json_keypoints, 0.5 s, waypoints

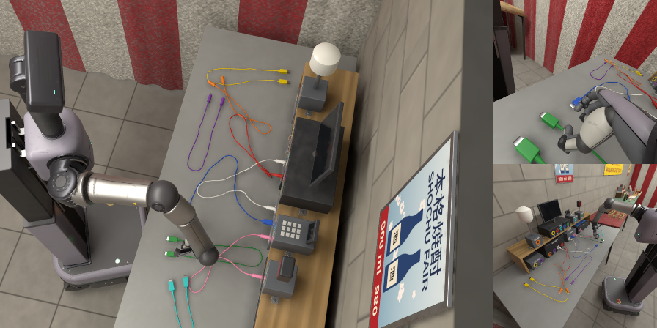R 369 -267 48, -47 12 -88, 26 97 0, 18, tips 13 18 90, 14 60 92, 5 36 63, -8 34 55. Base. Camera 357 -803 1816, 15 40 -91, 98 -21 7
{"arm": {"points": [425.4, -282.2, 153.1, 364.6, -285.6, 47.9, 374.4, -249.1, 47.9], "thumb": [13.4, 18.0, 90.3], "index": [13.8, 60.3, 91.6], "middle": [5.3, 36.3, 62.6], "ring": [-8.2, 33.8, 55.0]}, "base": [0.0, 0.0, 0.000]}

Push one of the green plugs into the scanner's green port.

{"arm": {"points": [397.0, -281.1, 108.4, 337.2, -277.3, 2.7, 349.0, -241.1, 4.2], "thumb": [13.4, 17.1, 90.4], "index": [13.6, 60.3, 91.6], "middle": [5.2, 36.3, 63.2], "ring": [-8.2, 33.8, 55.1]}, "base": [0.1, 0.1, 0.000]}
